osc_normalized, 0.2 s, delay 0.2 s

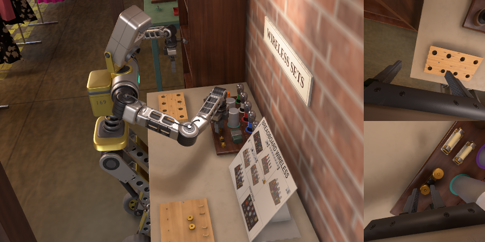R 477 -102 62, 0 8 -100, 64 77 6, 30. L 290 369 192, 0 0 -100, 0 -100 0, 110. Base. Camera 242 -1636 1216, 3 82 -58, 99 -9 -7

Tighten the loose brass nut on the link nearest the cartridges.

[0.004, -0.001, 0.001, -0.003, -0.056, 0.682, 0.45, 0.000, 0.000, 0.000, 0.000, 0.000, 0.000, -1.00, 0.000, 0.000, 0.000]
